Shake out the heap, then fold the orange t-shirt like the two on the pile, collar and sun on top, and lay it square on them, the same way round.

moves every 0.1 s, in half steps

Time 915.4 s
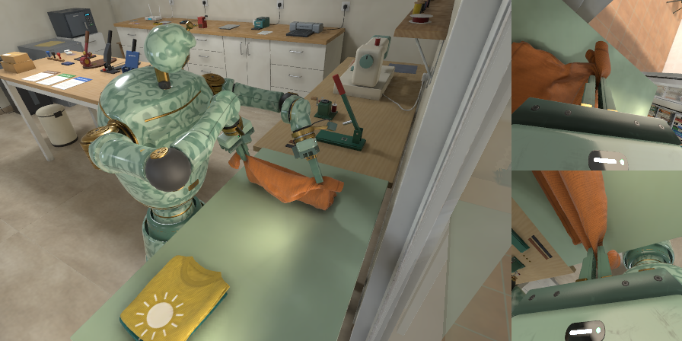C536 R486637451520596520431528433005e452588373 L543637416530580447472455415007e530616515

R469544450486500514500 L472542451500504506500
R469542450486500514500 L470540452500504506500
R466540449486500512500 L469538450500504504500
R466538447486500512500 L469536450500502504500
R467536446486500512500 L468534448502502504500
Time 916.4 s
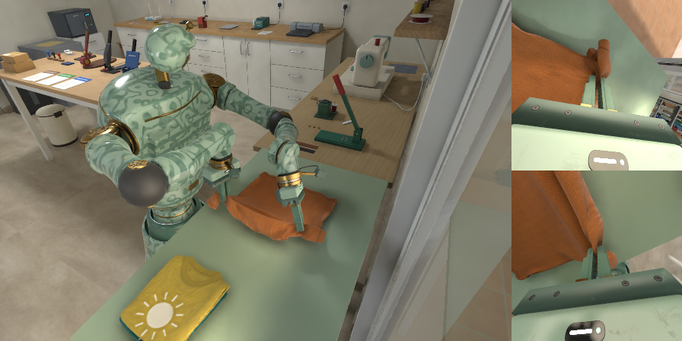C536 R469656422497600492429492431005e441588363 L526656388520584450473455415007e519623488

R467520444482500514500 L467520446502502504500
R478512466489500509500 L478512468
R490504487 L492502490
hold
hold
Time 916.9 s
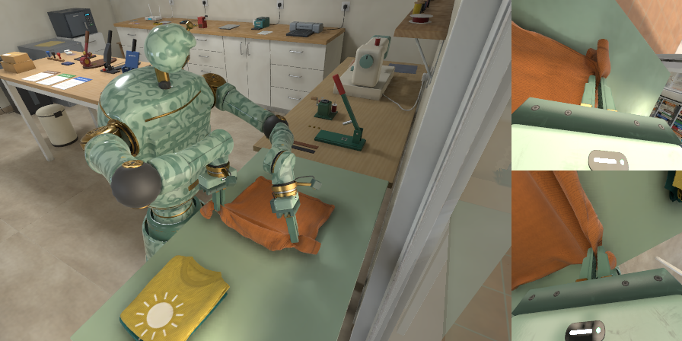C536 R465659416492599485429484431005e439587361 L522659382518585450473455415007e514623481

hold
hold
hold
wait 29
R490486485491500506500 L493484488493500503500
R480472467485500510500 L484472476484500504500
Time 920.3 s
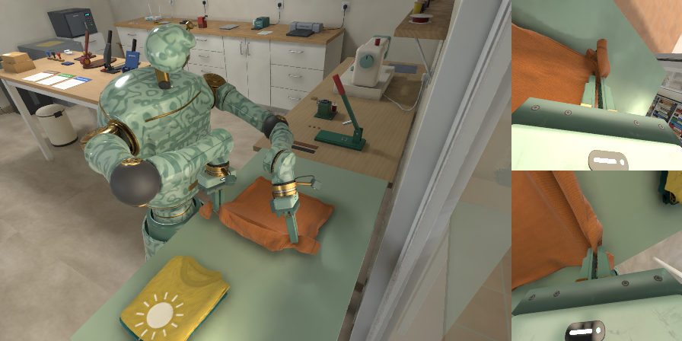C536 R464657413489598482430480432005e439586361 L521656380517583447473452416007e514623481

R480474467481500512500 L482472477483500505500
R485482474481500512500 L486480482484500504500
R491490482481500512500 L494488490484500504500
R494498491482500509500 L498496496486500503500
R499512503482500509500 L502512506489500505500
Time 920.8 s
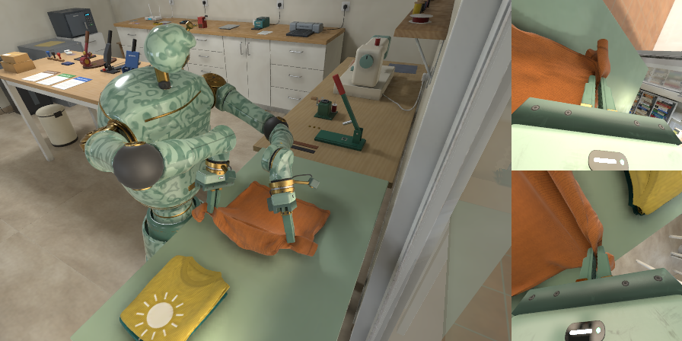C536 R461654408480592466433462437005e441579366 L519653377513576436476440424007e515626483

R503524512484500509500 L505524511493500503500
R507526517488500507500 L509526516
R510522520491500506500 L509522518499500503500
R512520523495500504500 L511518521499502503500
R512518525496500502500 L514518524501502502500
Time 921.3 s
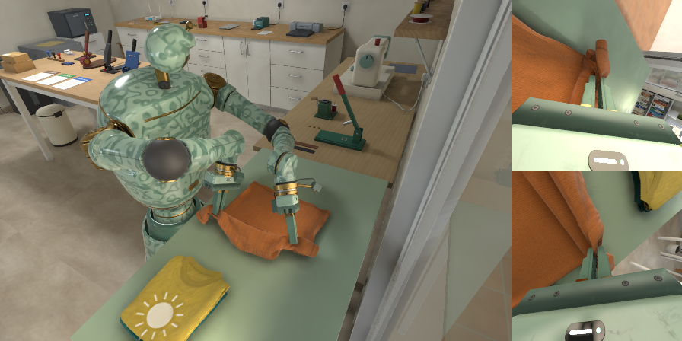C536 R464660413475587458435453441005e452582375 L521660382511575435477438425007e516631489

R512516525498500501500 L514518524502502504500
R510518524498500501500 L513516523503502503500
R510520524 L512518523503502501500
R511520521 L512522523504502500500
R511522521 L511524521507504501500
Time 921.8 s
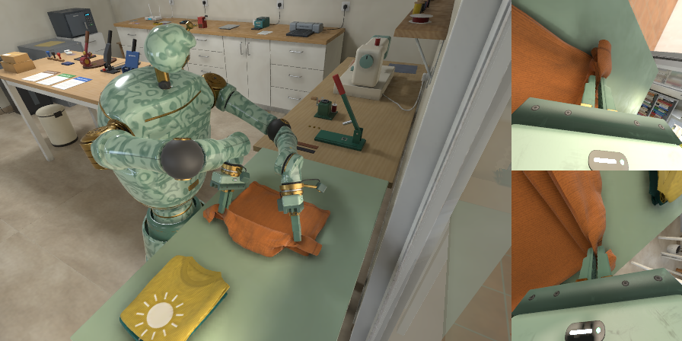C536 R467666419474586457435451441005e458587382 L525666388508577437477440423007e518633494

R511522521502500499500 L511522521509504501500
R511522521504500498500 L511522521510504498500
R511522521506500498500 L511520521512502497500
R506514515 L508512514510502498500
hold
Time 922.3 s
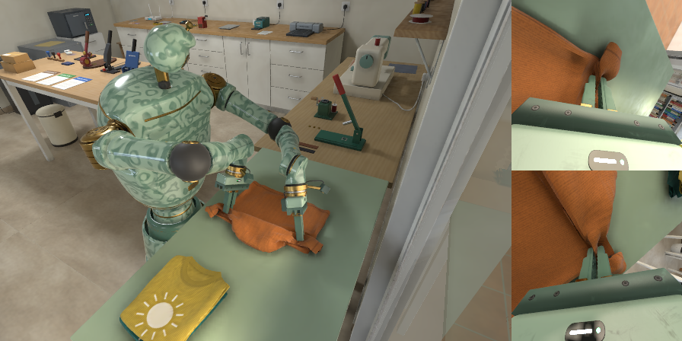C536 R470670424475588459435453440005e461591386 L527670392507582444474447419007e519633496

hold
hold
R500500500502500499511 L503500501502500499509
R500496500502500499528 L503496501500500500526
R501494502 L501494502
R501500502 L502498504
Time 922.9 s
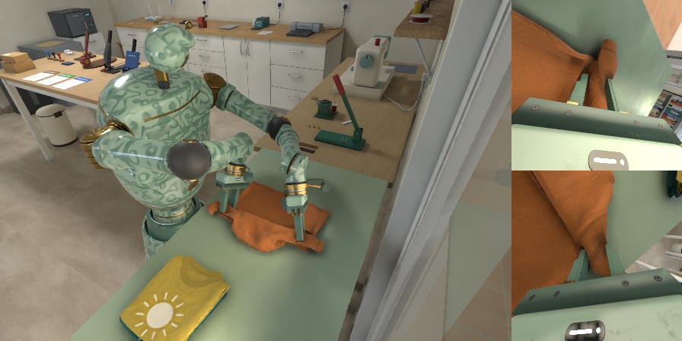C536 R470669424476588459435454440033e460590386 L527669393507582443474447420033e520632496

R501498502
hold
hold
R508468514513498495500 L504466516510502498500
R519436531525494488503 L510436530521506498503
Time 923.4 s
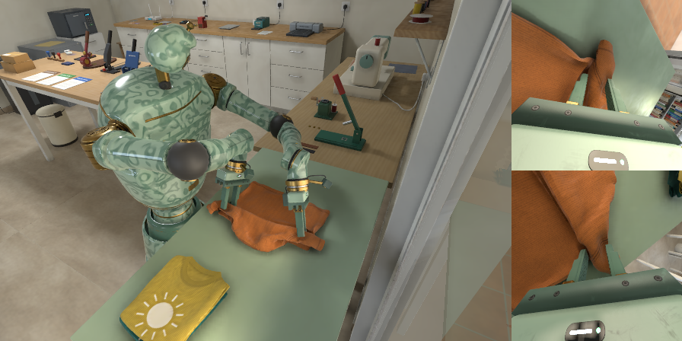C536 R472664426479591465434460436034e460589384 L529664395507585448473451417034e521630496

R525430540528494484503 L516426539524510497500
R525442541527494487500 L518438544524510497500
R529452544524492490500 L524450549523510497500
R530456546520490490500 L528456553521510498500
R531460550520488490500 L533460560521510498500
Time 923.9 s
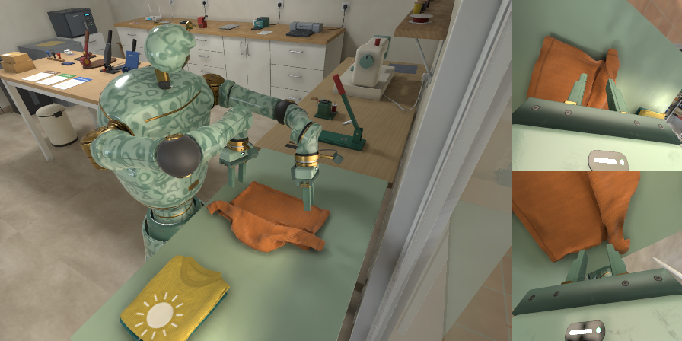C536 R479651437491598483436481426036e456584381 L535651406506593464465468412036e525616497

R532464552520488490500 L536462563523510497500
R533468556518490491500 L540466568522512495500
R535470559518490491500 L544470571522512495500
R538474562520488490500 L551474577523510497500
R539478564519488488500 L555478581521510498500
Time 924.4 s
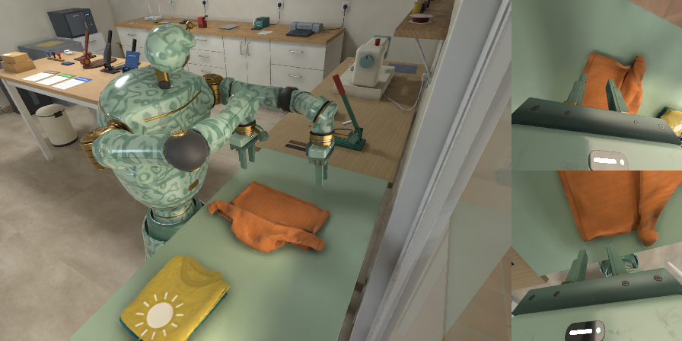C536 R489642452501600500443500418036e459584386 L547642425506598483455488411036e529606503

R540484566519490488500 L559486586520510496500
R539488564518490491500 L558490584520510496500
R525494540511494495500 L534496553514506497500
R508498514 L511498517
R500500500501500497500
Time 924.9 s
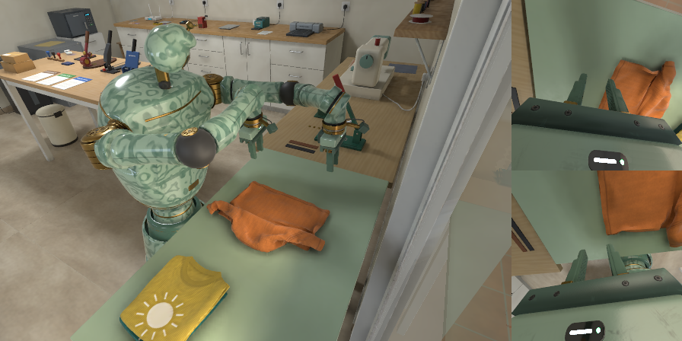C536 R497640464506599512449514415036e463587392 L558640441508600496449500414036e531603510

L497498499500500500500
R497502499500500500497 L497502497500500500497
R494510496498500501500 L491512478499502498500
R489522489494500502500 L483522459
R488528486494500502500 L480528452498502496500
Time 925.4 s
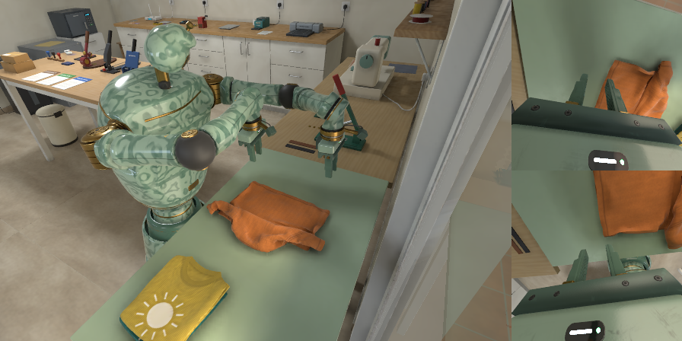C536 R495643462506599510450511414033e463588392 L556643435509599495448501414033e530604506

R486532486495500504500 L481532454498502494500
R489534489493500505500 L483534457496502495500
R491534489493500503500 L485534463497502497497
R490536491493500503497 L487538468498504496500
R490540491494500502500 L488538470498504494500
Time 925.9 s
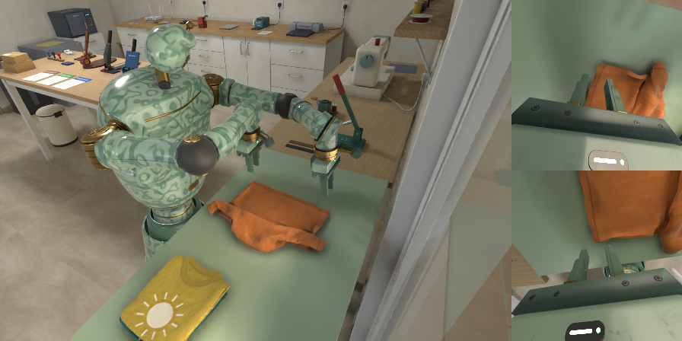C536 R493652460503600504449505414031e463591391 L552652426512599493446501416030e527610498

R493540492494500502500 L489540474
R495542493493500503500 L492540480497502497500
R496544495 L491542484
R497546497 L491544489
R497550497 L492548490499500498500
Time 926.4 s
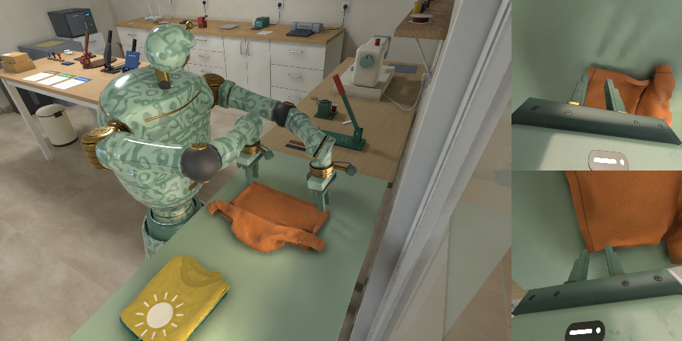C536 R492665458501600500449501414030e465597392 L549665420514599491445501417030e524617495

R497550497 L495548493
R497532499 L497530497
R498508501500500500497
R498498501
hold
hold
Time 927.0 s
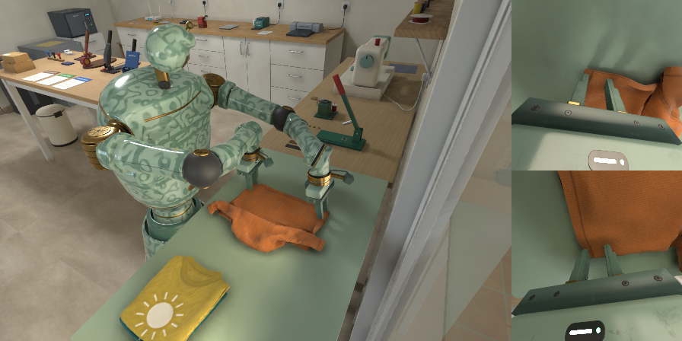C536 R491671457501600500449501414027e465601392 L549671419515598491445501417030e523621494

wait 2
R500500500500500500503
R500502500 L500502500
R498504501 L500504500
R498504501 L500506500
R498504501 L500504500
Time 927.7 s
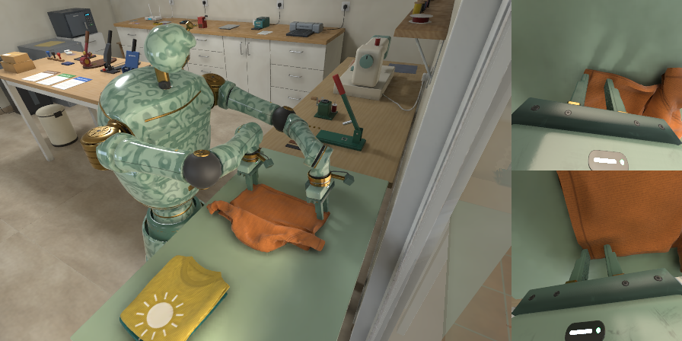C536 R491672457500600500449501414027e465602392 L549672419515599491445501417030e523621494

R500504500 L500504500
R500506500 L500506500
hold
hold
R500504500
L500506500
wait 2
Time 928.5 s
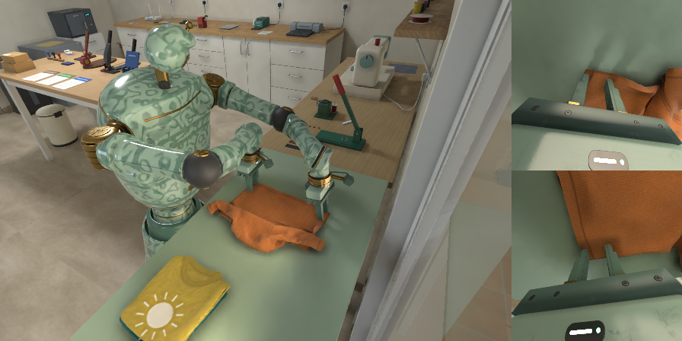C536 R491672457501600500449500414030e465602392 L549672419515598491445501417030e523621494

R500504500500500500490 L500506500500500500490
R500504500500500500490 L500506500500500500490
hold
hold
R500504500502500499492 L500504500500500500492
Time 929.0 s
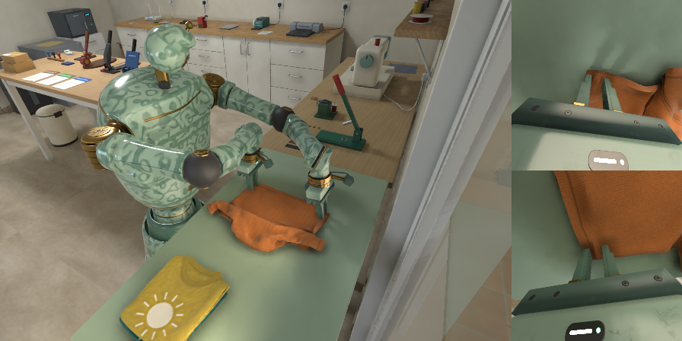C536 R491672457500600500449500414021e465602392 L549672419515598491444501417020e523621494

hold
L500506500
hold
R500504500500500500494 L501506502500500500494
R500504500500500500494 L501506502500500500494
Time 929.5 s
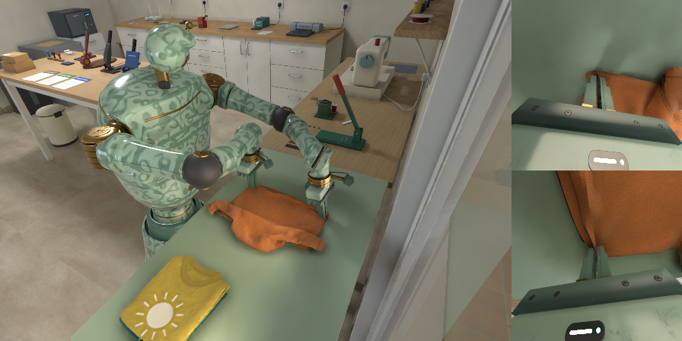C536 R491672457501600501449501414005e465602392 L549672419515598491444501417005e523621494

R500504500500500500495
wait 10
R500506500
hold
R500504500 L501506502500498500495
hold
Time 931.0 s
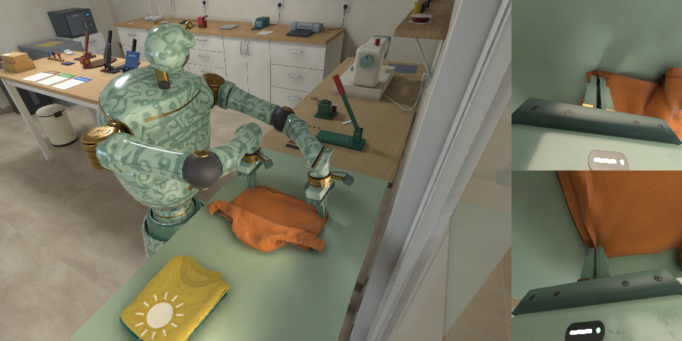C536 R491672457501600501449501414002e465602392 L549672419515598491445501417003e523622494

hold
hold
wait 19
R503490507498500501500 L505494507503500501500
R505476513 L509482516
R508478519502500499500 L513480521
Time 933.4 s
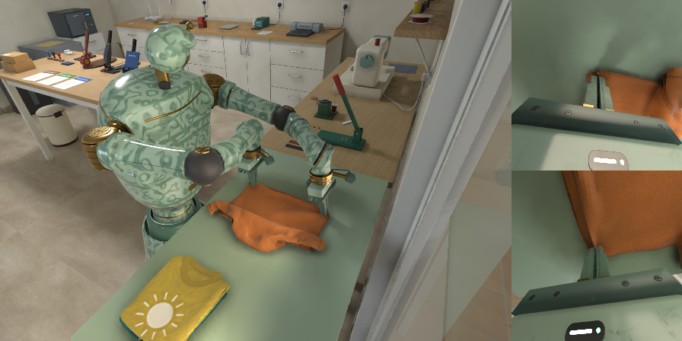C536 R492669459500600500449500414002e465601394 L551670421515599492445501417003e523621495

R508490520504500498500 L511488521
R511496521507500497500 L511496521
R512498523509500496500 L513500523
R512500523509500494500 L513500523
R512500523507500495500 L514500524
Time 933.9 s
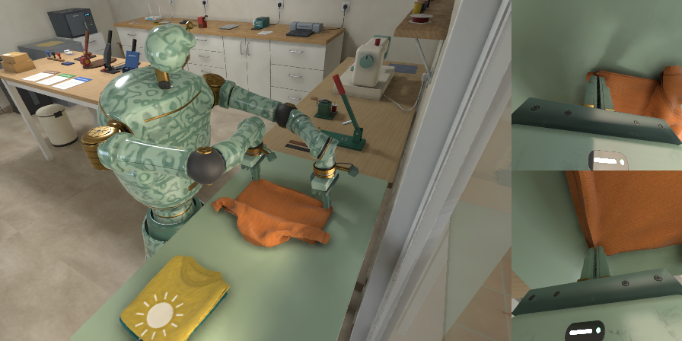C536 R496669465504600506449507414002e466602396 L554669427515599492445501417003e526620500

R512498525507500495500 L515498526
R513498527509500494500 L516498528
R513500527509500496500 L516500528
R513500527507500497500 L516500528500498500500
R514500529507500495500 L517500532
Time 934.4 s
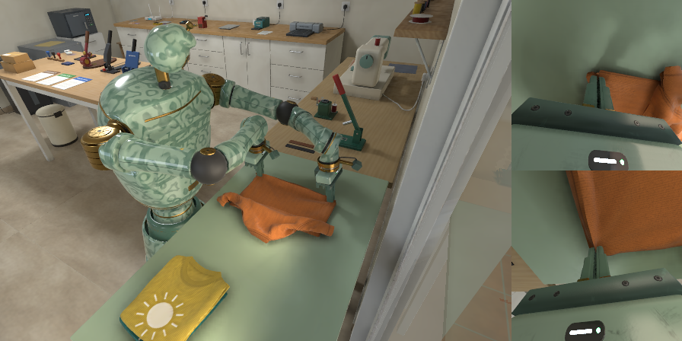C536 R500669472507599513450515415002e467605399 L559669434515599492445501416003e528621507

R515498531509500494500 L518500534
R515498531509500494500 L518500534
R515500533509500494500 L520498533
R518500534507500495500 L521498537
R518498534507500495500 L522498539
